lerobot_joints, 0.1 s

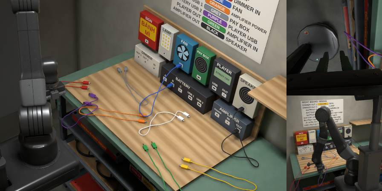R joints -63 37 122 -4 26 -16, 252 225 41, -1 -9 -100, 99 -11 0, 28. Torso joints 484. Base. Camera -457 -1138 1357, 53 58 -63, 77 -63 7
{"j1.pos": -63.5, "j2.pos": 37.2, "j3.pos": 122.1, "j4.pos": -4.3, "j5.pos": 25.7, "j6.pos": -16.4, "grip.pos": 26, "t1.pos": 483.6, "forward.pos": 0.0, "left.pos": 0.0, "turn_left.pos": 0.0}

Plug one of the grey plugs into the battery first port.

{"j1.pos": -56.7, "j2.pos": 35.3, "j3.pos": 117.4, "j4.pos": -1.8, "j5.pos": 29.4, "j6.pos": -25.1, "grip.pos": 26, "t1.pos": 483.5, "forward.pos": 0.0, "left.pos": 0.0, "turn_left.pos": 0.0}
